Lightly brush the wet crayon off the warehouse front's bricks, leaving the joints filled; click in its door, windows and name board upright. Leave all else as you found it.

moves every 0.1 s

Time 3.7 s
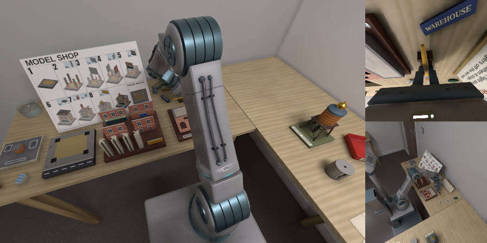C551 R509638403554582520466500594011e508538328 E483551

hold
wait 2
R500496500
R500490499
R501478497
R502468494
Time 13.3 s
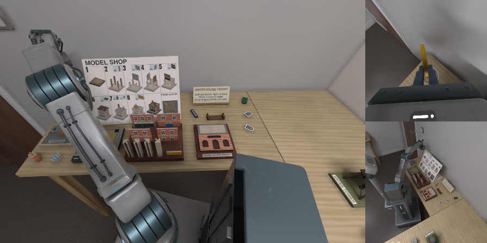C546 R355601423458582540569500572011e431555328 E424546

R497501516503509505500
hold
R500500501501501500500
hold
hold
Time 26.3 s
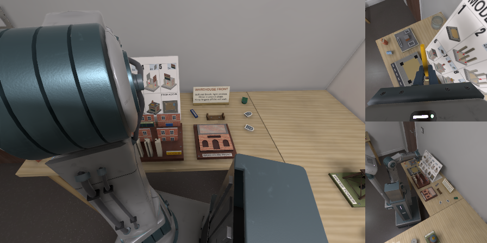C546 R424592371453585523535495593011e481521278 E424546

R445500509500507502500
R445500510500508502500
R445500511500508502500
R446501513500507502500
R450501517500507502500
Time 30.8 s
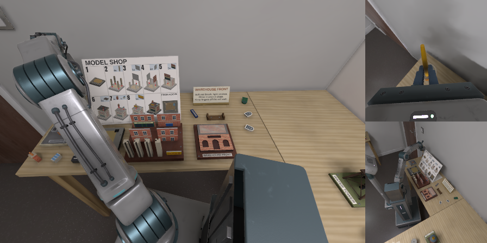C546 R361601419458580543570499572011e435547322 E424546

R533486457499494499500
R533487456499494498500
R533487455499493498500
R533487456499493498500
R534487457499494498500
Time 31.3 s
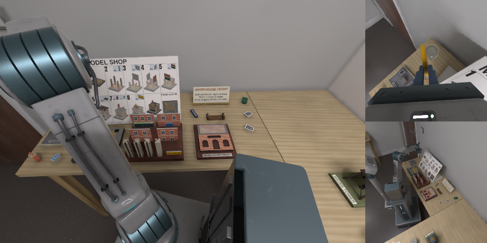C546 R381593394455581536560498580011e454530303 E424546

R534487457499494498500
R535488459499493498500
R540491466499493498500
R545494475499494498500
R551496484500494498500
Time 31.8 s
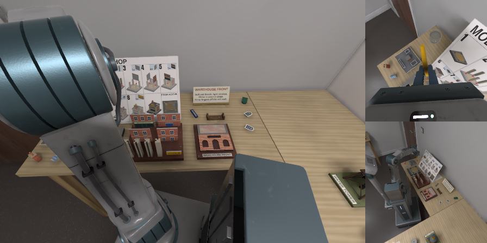C546 R402588376453583530550497586011e472522286 E424546

R555498490500493498500
R556500492499493499500
R556500493499494499500
R556500493500494498500
R556500493500494498500
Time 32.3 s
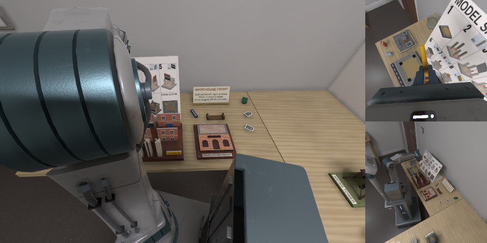C546 R429588372452584525541496591011e483521276 E424546

R555500493500494498500
R556500492500493498500
R556501492500493498500
R556502493500494498500
R555505494500494498500
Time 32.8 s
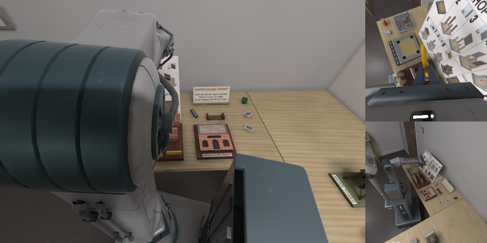C546 R462589368452585519528494596011e488522271 E424546

R555509495500494498500
R555513497500494498500
R554514498500494498500
R554515497501493498500
R554516497501493498500
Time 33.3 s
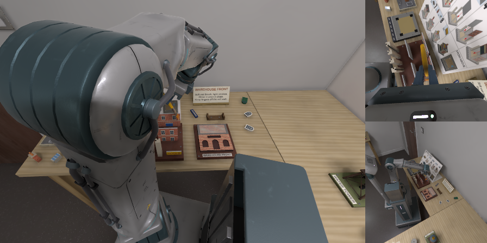C546 R491596366452587514516493598011e486521279 E424546

R554515497500494498500
R554515497500494498500
R554515497501494499500
R555516497501493499500
R555516497500493498500
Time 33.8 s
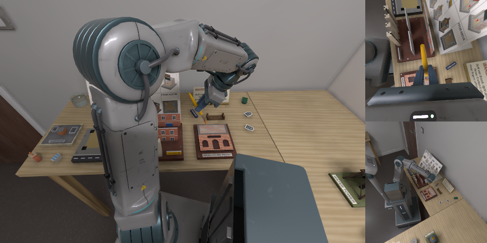C546 R517603365453588510506492599011e483525303 E424546

R553516497500494498500
R548516497501495498500
R541516498501495499500
R526513499
R513510499500498499500
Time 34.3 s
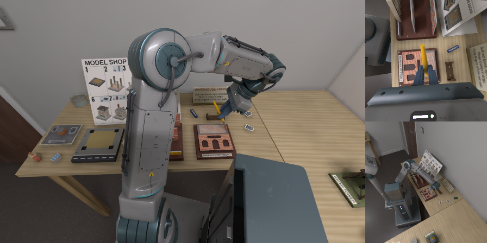C546 R541612364454588506497491600011e493534321 E424546

R504506499
R501503500
hold
hold
hold
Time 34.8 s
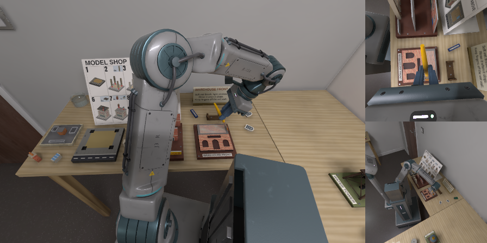C546 R541613364455589506496491600011e494535322 E424546

hold
R497508500
R493515500
R480512500
R467504500
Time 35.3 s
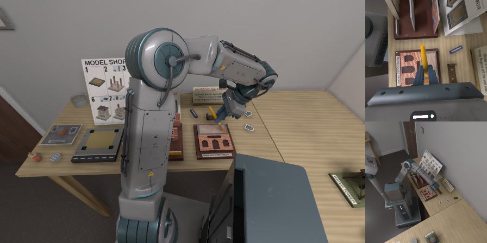C546 R535617364454589506496491600011e492534321 E424546

R460499499
R460499498
R460500498
R460500499
R461499499
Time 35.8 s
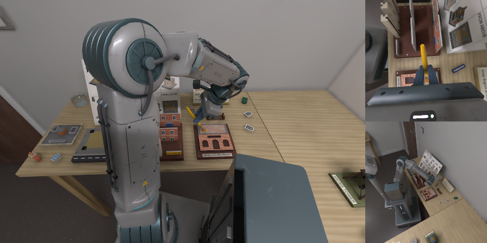C546 R516617363455589506496491600011e484527307 E424546

R463498499
R475492499
R494486500
R521487504e500504513
R543492508e503511535
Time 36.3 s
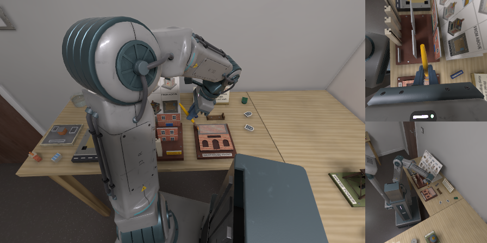C546 R512612364455589506496491599011e482525301 E424546

R554497510e511516545
R556500508e518519544
R555503506e524521540
R551507505e526521534
R531512502e518514522
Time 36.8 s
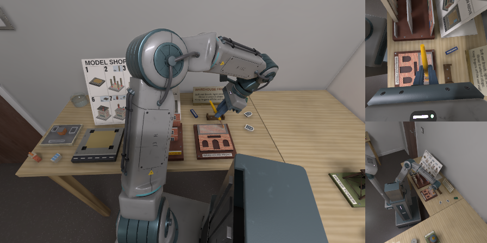C546 R540614368454589506496492600011e491535322 E424546

R506514500e505505508
R481509499e490495494
R467503499e481488484
R460500499
R459500499
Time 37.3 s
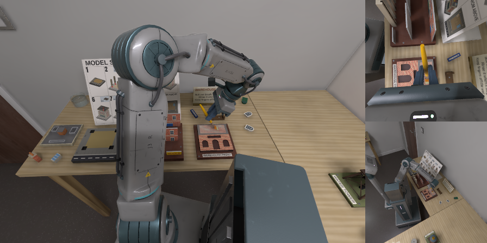C546 R527617367455589506496491600011e487533319 E424546

R460500498
R460499498
R460499499
R463498499
R476492499
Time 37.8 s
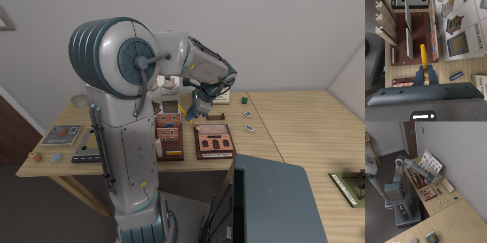C546 R508617366455589506496491600011e481526305 E424546

R494486500
R521487504
R543492507
R554497509
R556500509e518521543
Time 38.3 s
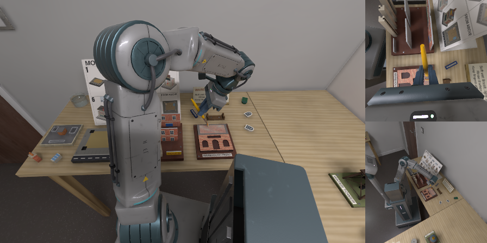C546 R523612369454589506496491600011e484529313 E424546

R555503506e523523540
R551507504
R531511501
R506514501
R481510500
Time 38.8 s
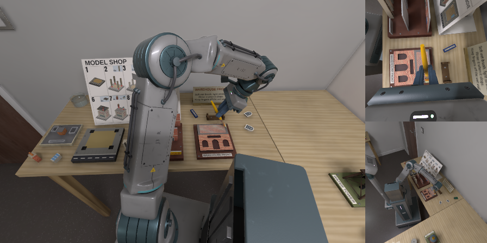C546 R540616371454589506496491600011e493538327 E424546

R466503499
R460499498
R459499499
R460500499
R460500498e483489479
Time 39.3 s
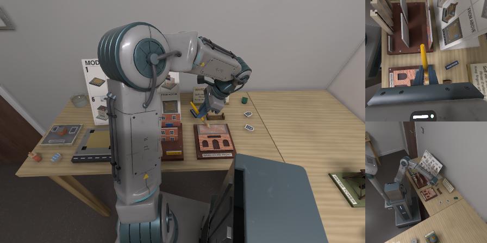C546 R518617370455589506496491600011e484531316 E424546

R461500498
R463498499
R476492499
R494486500
R521487504
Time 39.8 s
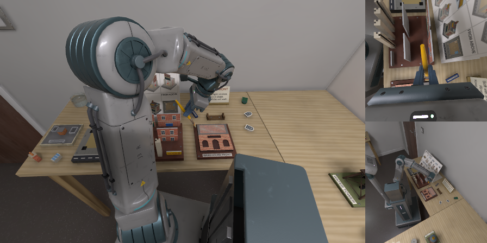C546 R507613370455589506495491599011e479526306 E424546

R543492507
R554497509
R556500508
R555503507
R551507504e527523532
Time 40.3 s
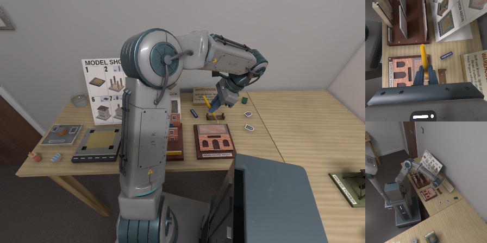C546 R532612374454589506496492600011e489535323 E424546

R531511502
R506514500
R481509500
R466503499
R460500499
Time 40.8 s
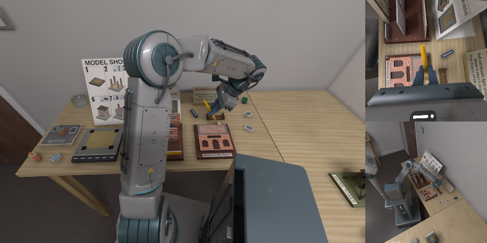C546 R533617374455589506496491600011e489537326 E424546

R460500498
R461500499
R460499499
R460499499e484489479
R463498498e486490480
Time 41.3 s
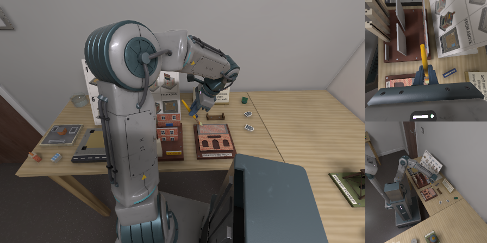C546 R510617373455589506496491600011e480530314 E424546

R475493499
R490487499
R499489500
hold
hold
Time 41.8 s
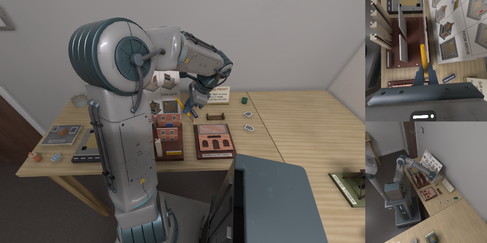C546 R505613373454589506496491600011e478527308 E424546

hold
R498492497500502500500
R496482493500503501500
R493468486500504501500
R489460483499505501500
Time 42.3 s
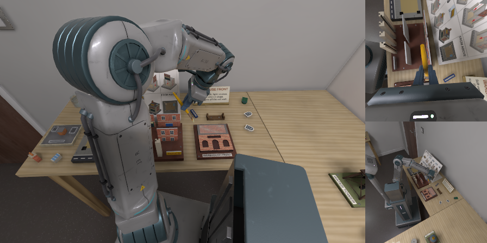C546 R503604369454588508501491600011e480525300 E424546

R481461485499506501500
R471469491499507502500
R459483498499507502500
R449493504499507502500
R445499507499507502500
